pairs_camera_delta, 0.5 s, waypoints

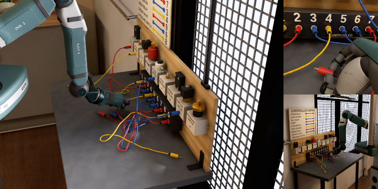R -97 49 1491, 12 40 91, 99 4 -15, 1, tips 18 36 106, 19 58 107, 6 45 62. Base. Camera 808, 0 -87 -50

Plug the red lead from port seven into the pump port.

position x=+0 y=+0 z=+0 rotation rx=+0.1 ry=-0.1 rz=-0.1 grip=-1 thumb thumb_x=+0 thumb_y=+10 thumb_z=-5 index index_x=+1 index_y=-9 index_z=-4 middle middle_x=+0 middle_y=+0 middle_z=+0 | base forward=+0 left=+0 turn_left=+0.0
